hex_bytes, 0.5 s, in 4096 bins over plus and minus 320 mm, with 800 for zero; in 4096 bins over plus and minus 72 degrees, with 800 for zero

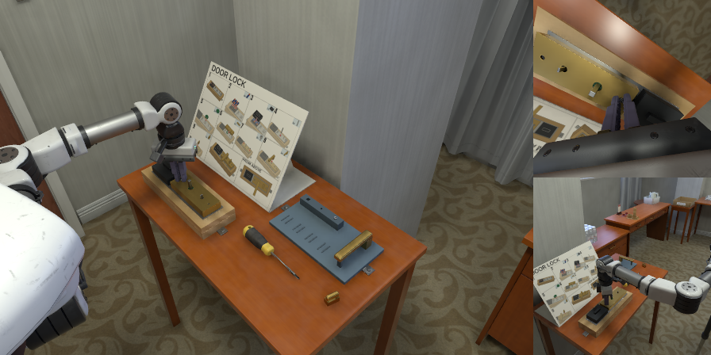R -270 783 923, 0 100 0, -100 0 8, 8. Base. Camera 865, -2 65 76, 100 4 0

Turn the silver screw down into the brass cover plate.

8018028007FC809B1DFFA800800800
